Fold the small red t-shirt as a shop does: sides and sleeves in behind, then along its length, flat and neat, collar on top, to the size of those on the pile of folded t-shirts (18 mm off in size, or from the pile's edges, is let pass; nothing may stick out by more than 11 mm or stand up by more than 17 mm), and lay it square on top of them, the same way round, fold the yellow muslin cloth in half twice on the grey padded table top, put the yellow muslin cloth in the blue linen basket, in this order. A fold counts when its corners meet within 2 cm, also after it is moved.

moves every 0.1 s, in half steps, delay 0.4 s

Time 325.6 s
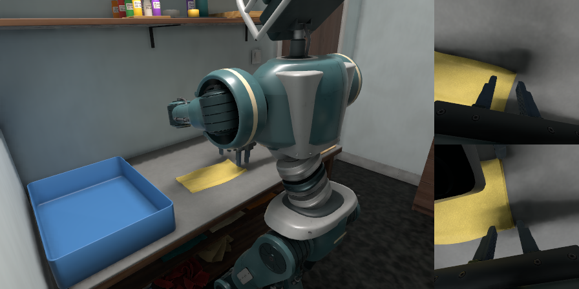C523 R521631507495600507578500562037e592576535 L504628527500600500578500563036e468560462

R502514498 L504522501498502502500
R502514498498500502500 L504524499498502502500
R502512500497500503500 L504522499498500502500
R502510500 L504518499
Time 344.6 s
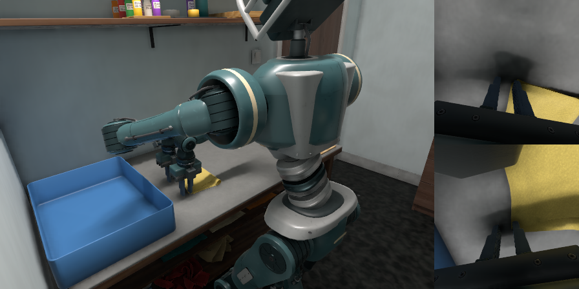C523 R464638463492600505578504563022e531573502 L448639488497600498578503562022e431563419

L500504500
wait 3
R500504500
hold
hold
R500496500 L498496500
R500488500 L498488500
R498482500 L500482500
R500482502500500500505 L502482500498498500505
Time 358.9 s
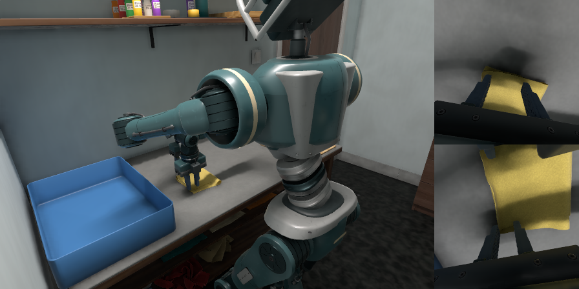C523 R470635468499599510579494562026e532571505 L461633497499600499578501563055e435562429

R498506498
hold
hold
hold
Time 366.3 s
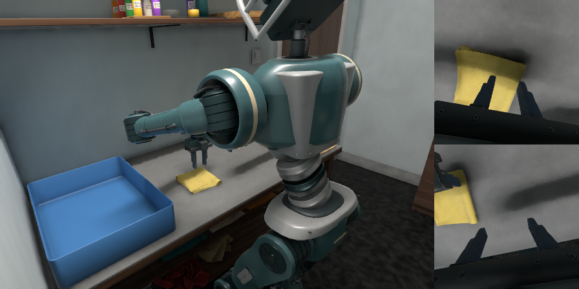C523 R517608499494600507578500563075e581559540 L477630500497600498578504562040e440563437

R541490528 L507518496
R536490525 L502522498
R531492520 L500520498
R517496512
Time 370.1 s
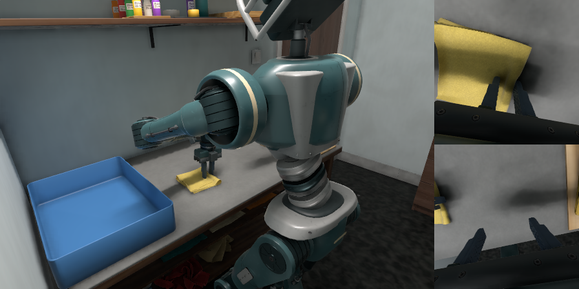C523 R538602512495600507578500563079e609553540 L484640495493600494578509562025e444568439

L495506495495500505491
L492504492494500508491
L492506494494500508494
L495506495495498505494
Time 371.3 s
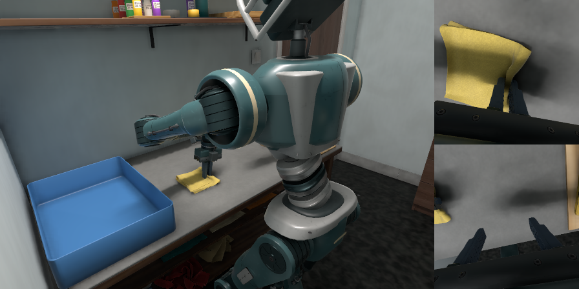C523 R538602512495600507578500563079e609553540 L482640494487599489577517562010e445568441

L495480497
L497472497
L495470497
L495472497
L498476498
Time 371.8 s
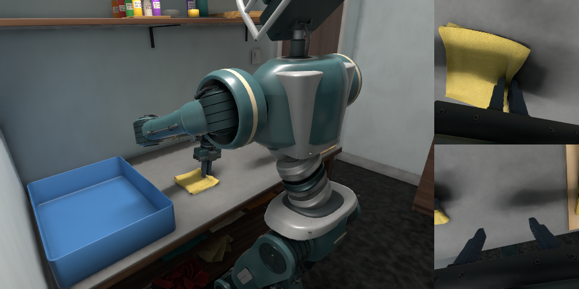C523 R538602512495600507578500563079e609553540 L482639493487598489577518562010e445567441

L498480498
L498488498
hold
hold
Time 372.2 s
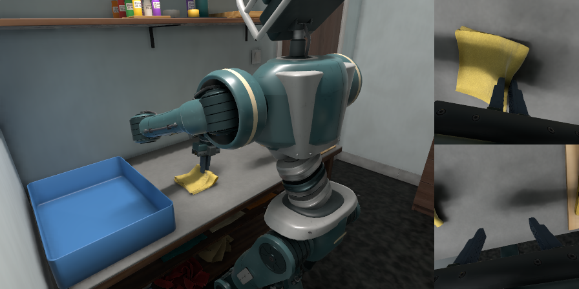C523 R538602512495600507578500563079e609553540 L481632493486598489577518562010e443564440

hold
L497492497502500500500
L494482493
L490476492502500500500
L488474491
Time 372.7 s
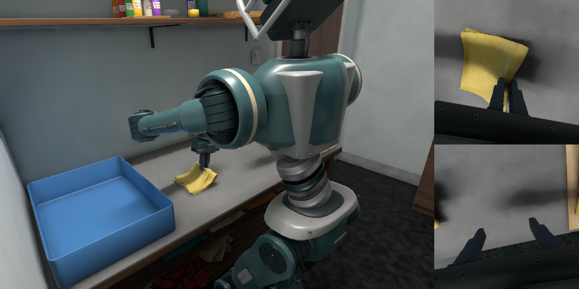C523 R538602513495600507578500563079e609553540 L480630492486598489577518562010e442563440

L485472489
L483470488502500498500
L480468484
L478466483502500498500
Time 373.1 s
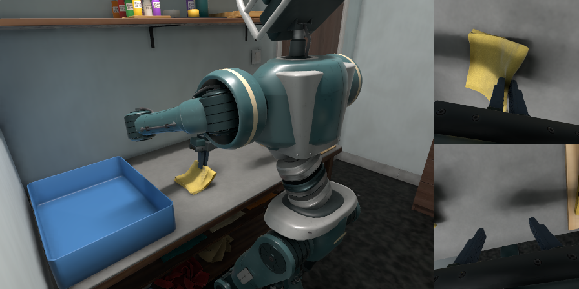C523 R538602512495600507578500563079e609553540 L479626491487599490577517562010e440561438

L475466481
L472466478502500498500
L472462476
L472460476502500498500
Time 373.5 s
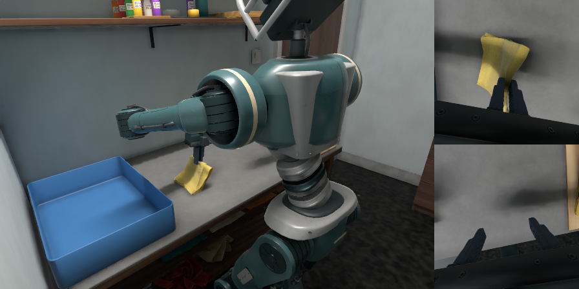C523 R538602512495600507578500563079e609553540 L475619488488599491577515562010e436558434

L470456478
L468454478502500498500
L468454477502500498500
L466452475502500498500
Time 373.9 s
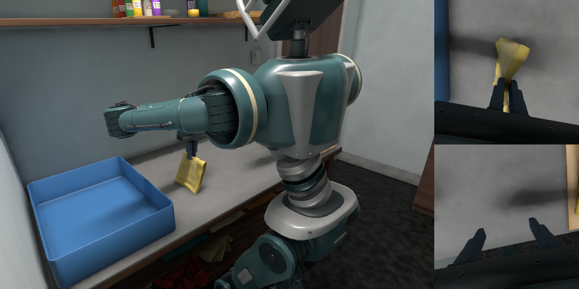C523 R538602512495600507578500563079e609553540 L469611483490599492577513562010e432554427

L465450473502500498500
L463450474502500498500
L463452472502500498500
L460454470502500498500
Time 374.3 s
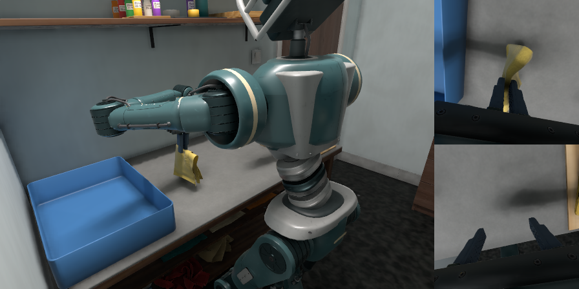C523 R538602513495600507578500563079e609553540 L462601478492599494578510562010e428549418

L458462467502500498500
L453468466502500498500
L448472463502500498500
L446476459502500498500
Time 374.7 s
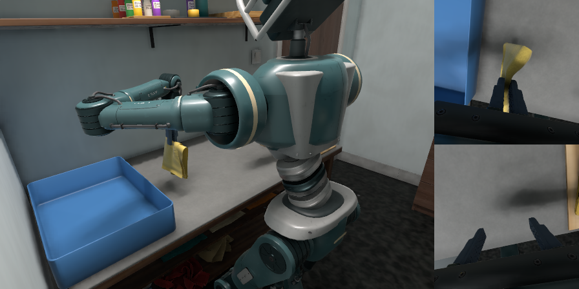C523 R538602513495600507578500563079e609553540 L454590472494600496578507562010e425544408

L444482460
L444488460
L444494460e504494448
L443498458e509494449
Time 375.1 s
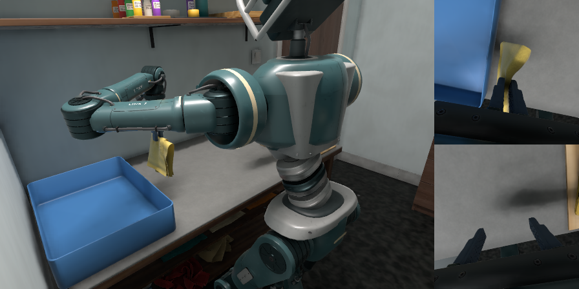C523 R538602513495600507578500563079e609553540 L443583464496600498578504562010e424541396

L446500459e512498454
L444502461e511498459
L444500461
L446498461
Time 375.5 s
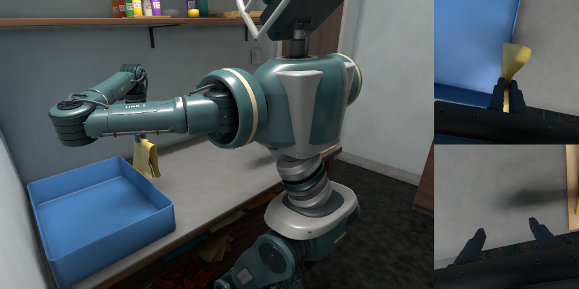C523 R538602513495600507578500563079e609553540 L431581455497600498578504562010e424540383

L446500461
L448502463
L449504464
L451508464
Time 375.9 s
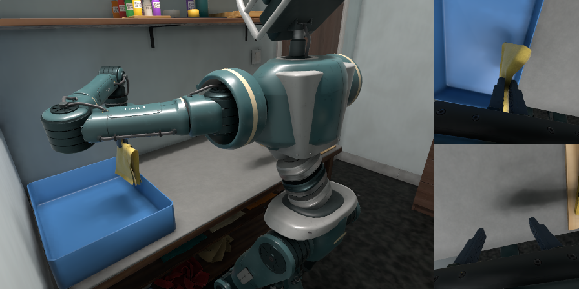C523 R538602513495600507578500563079e609553540 L419581446497600498578503562010e427539374

L454512468
L456514469
L461516472
L463518474
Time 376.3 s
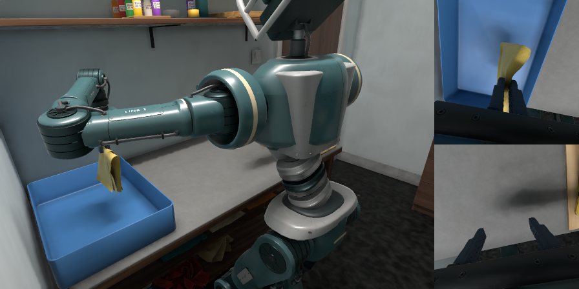C523 R538602512495600507578500563079e609553540 L407582438497600498578503562010e429540368

L466520475
L470522478
L475524481
L476524483
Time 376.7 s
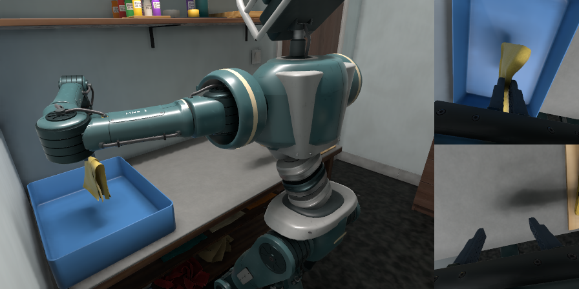C523 R538602512495600507578500563079e609553540 L398585431497600498578503562010e430540364

L478524485
L482524486
L485522487
L488518491
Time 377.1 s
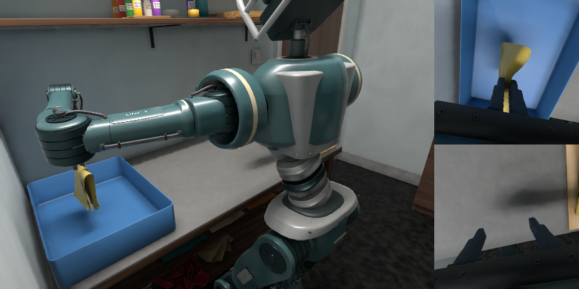C523 R538602512495600507578500563079e609553540 L391590427497600498578503562010e431541363

L493510495
L498502498
L500500500
hold
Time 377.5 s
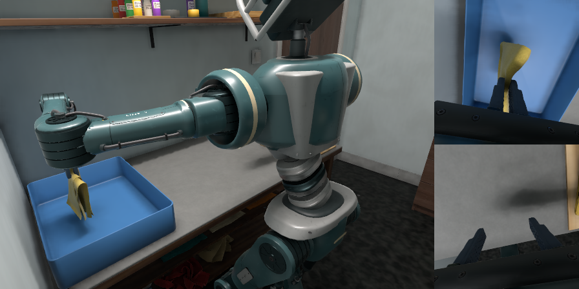C523 R538602512495600507578500563079e609553540 L387595424497600499578503562010e431542362

hold
hold
hold
hold
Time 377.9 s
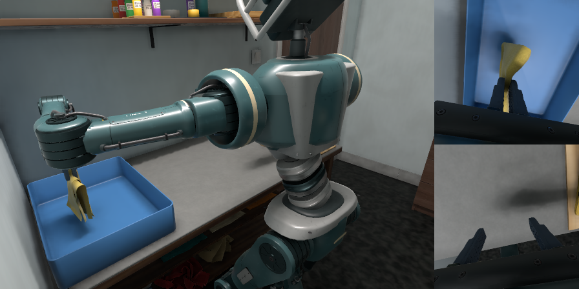C523 R538602512495600507578500563079e609553540 L387596423497600499578503562010e431542362

hold
hold
hold
L500500502498502500500
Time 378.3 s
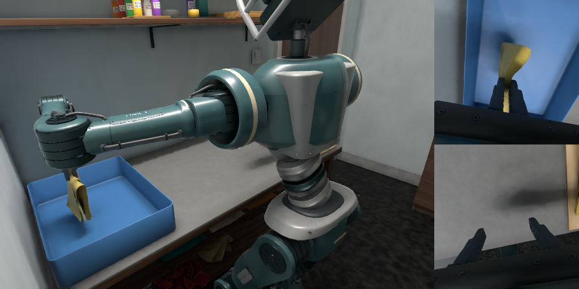C523 R538602512495600507578500563079e609553540 L387596423497600499578503562010e431542362

L497500507498508500500
L494500512500514502500
L491500516500518502500
L490502519500522502500
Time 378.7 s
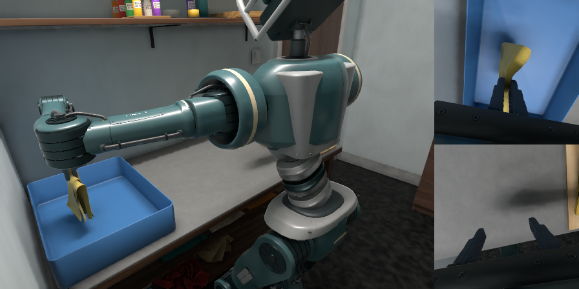C523 R538602512495600507578500563079e609553540 L387596423497600498578503562010e431542362

L491502523500526502500
L489502523500528502500
L489500523500528502500
L487500525498530502500
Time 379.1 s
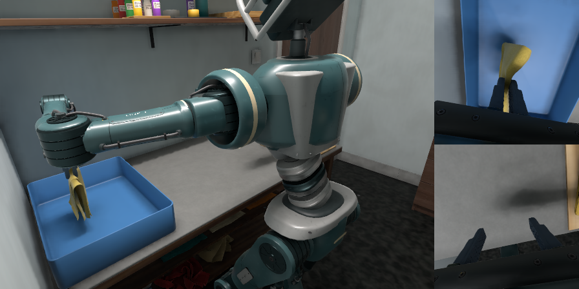C523 R538602512495600507578500563079e609553540 L386596426496600498585504553010e430542364

L488502527498532502500
L488502529500532502500e491498525
L486502530501534504500e491494525
L486500530501534504500
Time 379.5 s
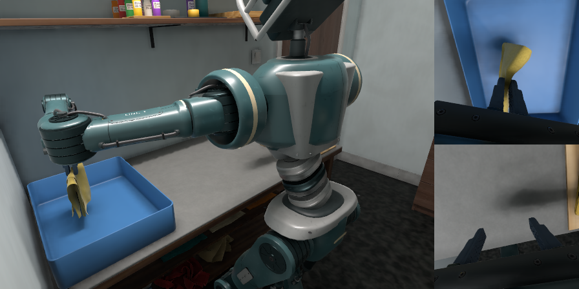C523 R538602512495600507578500563079e609553540 L383596431494600500594505533010e429543368

L486502530500536502500
L485502532500536502500
L487502532499536504500
L487502532499536504500
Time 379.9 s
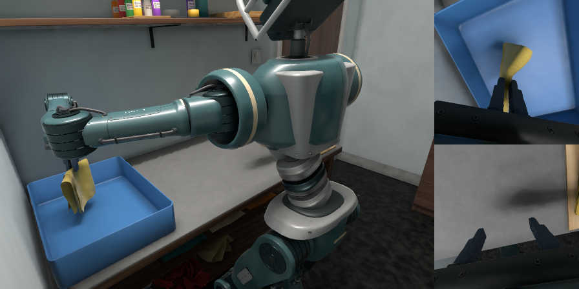C523 R538602512495600507578500563079e609553540 L381597437493600501599507512010e427543374

L486502530500534502500
L486502530500534502500
L486502530501534504500
L486500530501534504500
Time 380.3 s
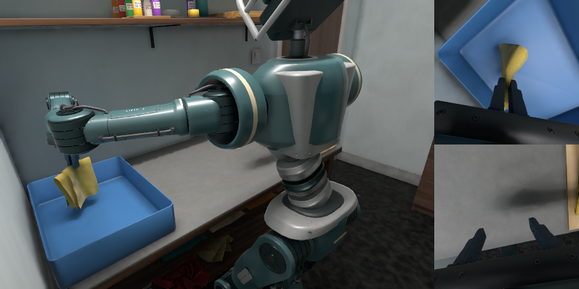C523 R538602512495600507578500563079e609553540 L377597445491600504598510481008e425543380

L488500527498532502500
L490502527498532502500
L490502527500530502500
L489500523500526502500
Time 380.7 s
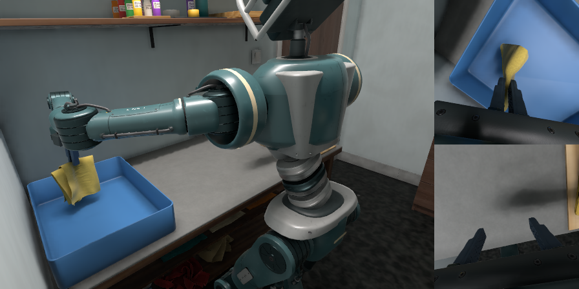C523 R538602512495600507578500563079e609553540 L374597452490599507589512456008e424544386

L491500523500524502500
L492502520500524502500
L492502518500520502500
L493500514500516502500
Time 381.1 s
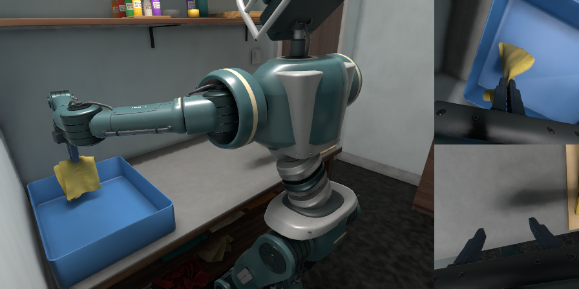C523 R538602512495600507578500563079e609553540 L372598457491599509576513436004e424544393

L496500509500510502500
hold
L500500500
hold
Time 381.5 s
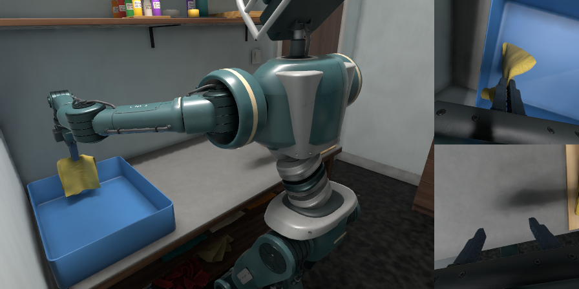C523 R538602512495600507578500563079e609553540 L370598462491599510564514425004e424544398

hold
hold
hold
hold
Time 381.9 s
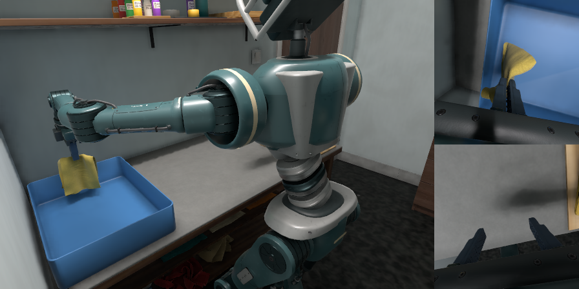C523 R538602512495600507578500563079e609553540 L370598462491599511562514423004e424544399

hold
hold
hold
hold
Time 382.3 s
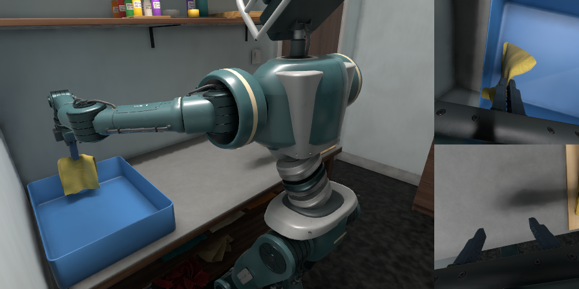C523 R538602512495600507578500563079e609553540 L370598462491599511562514423004e424544399

hold
hold
hold
hold
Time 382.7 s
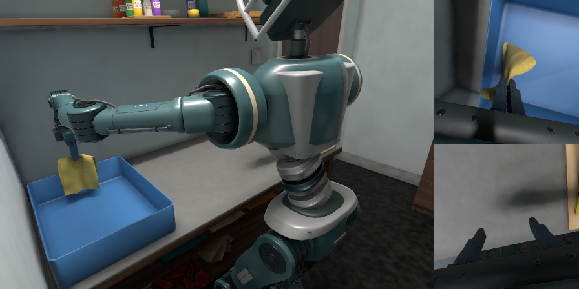C523 R538602512495600507578500563079e609553540 L370598462491599511562514423004e424544399

L505506493
L508512488502500500500
L509516486504500501500
L512518483
L514518480503500503500
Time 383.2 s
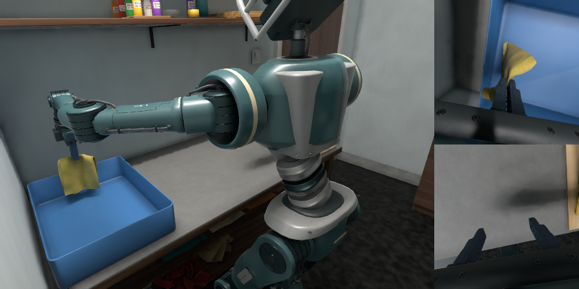C523 R538602513495600507578500563079e609553540 L370598462491599511562514423004e424544399

L516518482505500503500
L518520480505500503500
L517522478505502503500
L519524475505502505500
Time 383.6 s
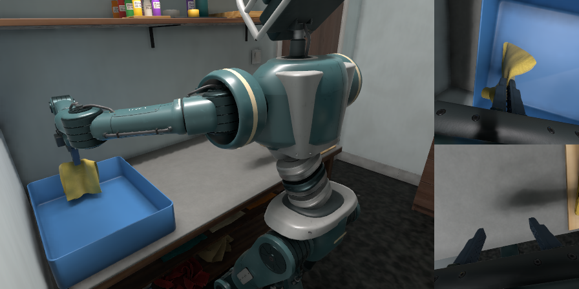C523 R538602512495600507578500563079e609553540 L372602459490599513562516423004e424546393

L521522477505500505500
L521524475507500503500
L521526475507500503500
L522524472505500505500
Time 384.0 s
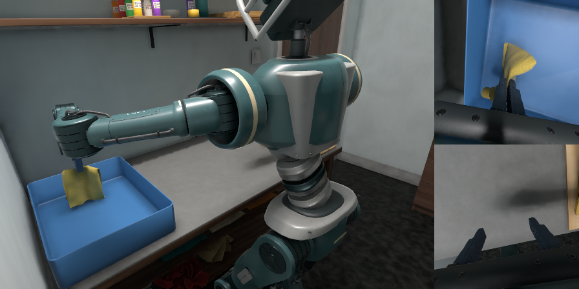C523 R538602513495600507578500563079e609553540 L376607454487598517561521423004e425547384

L524524472505500505500
L522524472507500505500
L522524472507500505500
L524524470505500505500
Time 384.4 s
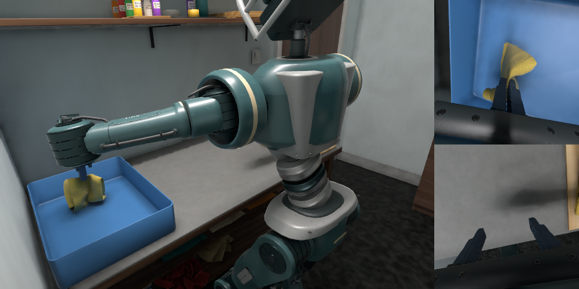C523 R538602512495600507578500563079e609553540 L381612448484596521560526425004e427548374

L526524469505500505500
L526522469507500505500
L524520470507502503500
L524518470505502503500
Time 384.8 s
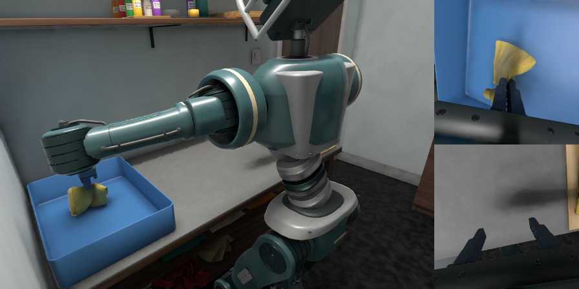C523 R538602512495600507578500563079e609553540 L386617442480595525559532426004e430547364

L526518469505500505500
L524516470505500505500
L524514472505500505500
L522512472505500503500
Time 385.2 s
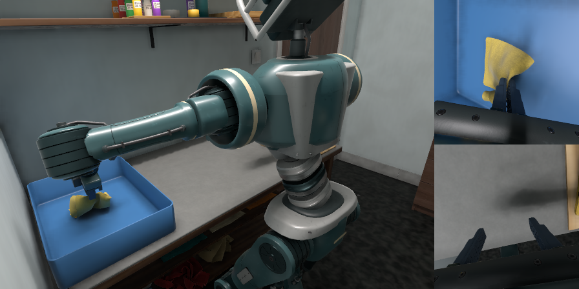C523 R538602512495600507578500563079e609553540 L391622435477593530558538428004e434545356

L522510472505500503500
L523508474505500503500
L519508477505500503500
L519508477505500503500
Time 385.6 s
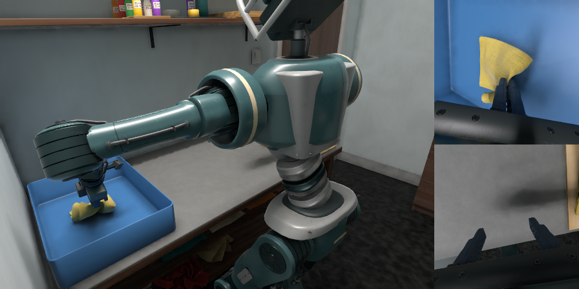C523 R538602512495600507578500563079e609553540 L396626429473590533556543429004e438542350

L517506478505500503500
L514504480503500503500
L513504485502500502500
L508502490
